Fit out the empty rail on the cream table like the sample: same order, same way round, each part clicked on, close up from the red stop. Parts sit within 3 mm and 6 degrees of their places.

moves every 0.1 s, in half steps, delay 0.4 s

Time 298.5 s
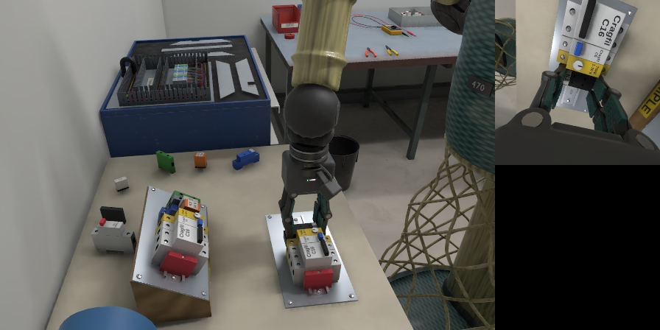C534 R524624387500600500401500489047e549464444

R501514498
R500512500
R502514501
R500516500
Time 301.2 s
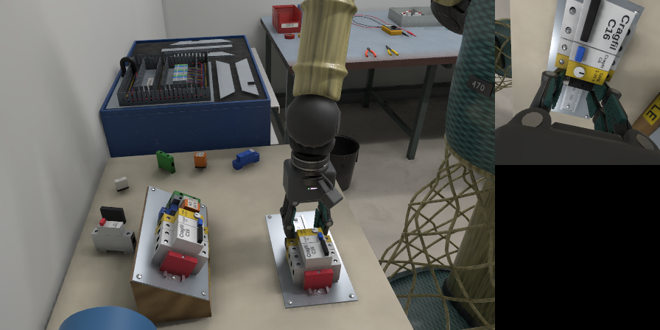C534 R525628386500600499401500489047e548466441

R501474502502500501500
R496458507
R481460524
R463470544501504498483
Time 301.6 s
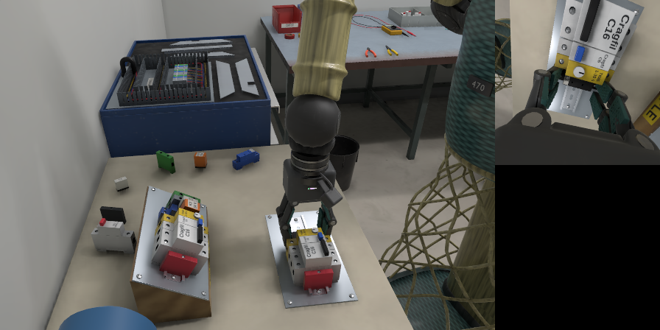C534 R525628386500600499401500489061e548466441

R441482571501508498500
R425490589500508500500
R419494596500508500500
R419496598500508500500
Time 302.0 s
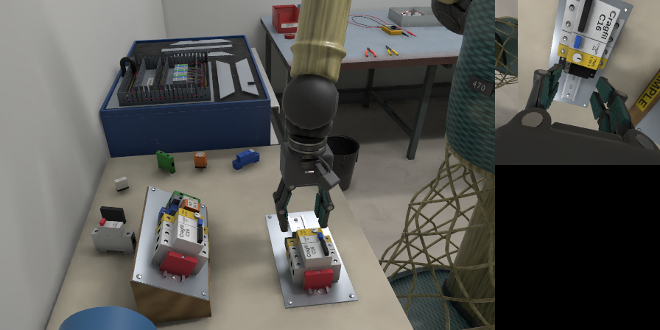C534 R522620389499600500401499489061e550461446

R417496597500508500500
R417496597502508501500
R419496598501510502500
R419496596501510502500
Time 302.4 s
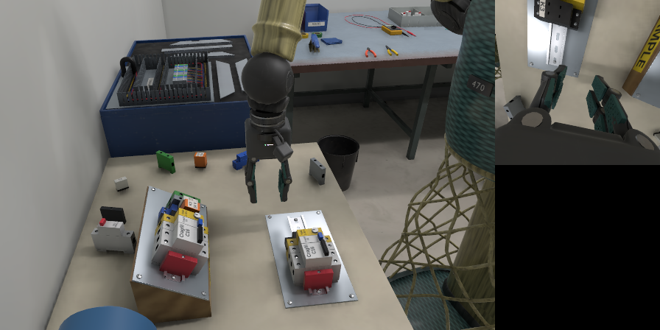C534 R506618409500600500400500495044e543460463

R419498596502508501500
R420500594502508501500
R426504587500508500500
R438508574499506502500e479526559
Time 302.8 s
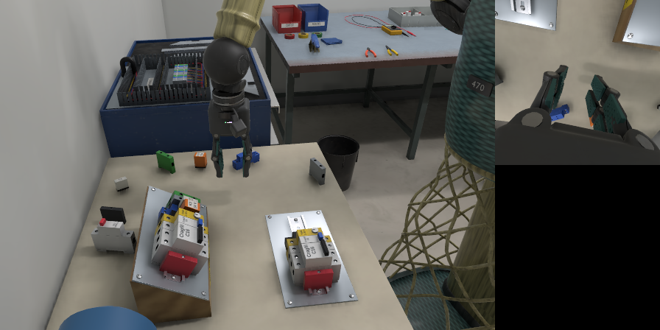C534 R488617430500600500400500502044e536462481

R460516545501504502500e483522531
R482520520e486518504
R497514503e493508494
R501504498e500502494
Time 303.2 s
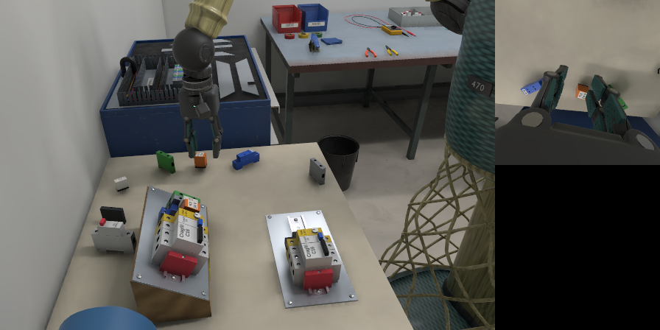C534 R471618450501600499400501508044e531467498

Re501498496
hold
R501502498
R503512497
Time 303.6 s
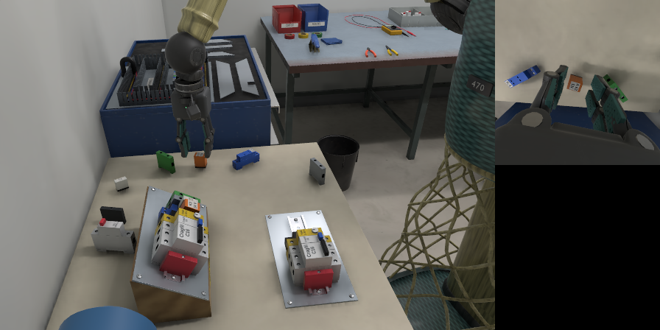C534 R467621454500600500400500509044e528471502

R503522497
R501534498
R500538500
R500532500
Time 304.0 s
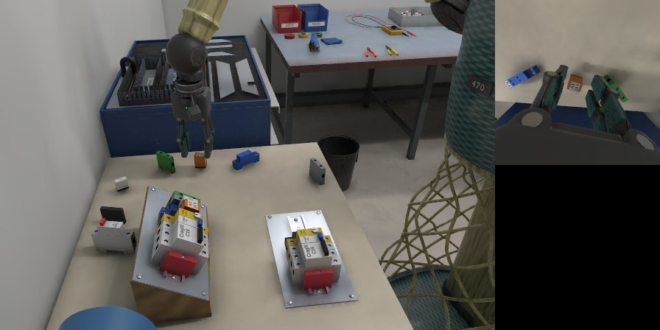C534 R467621454500600500400500509044e527471502

R501522498500498500472
R502512499
hold
hold
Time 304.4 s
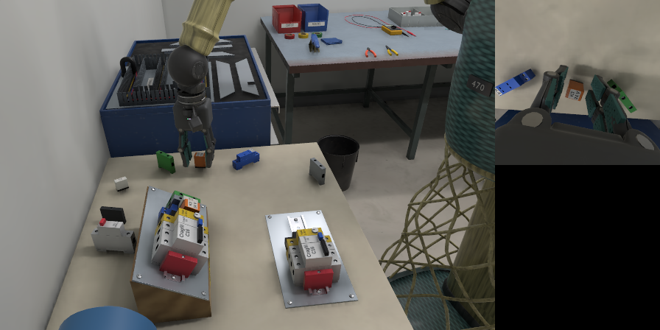C534 R467629454500600500400500509044e525475500

R500498500
hold
hold
hold
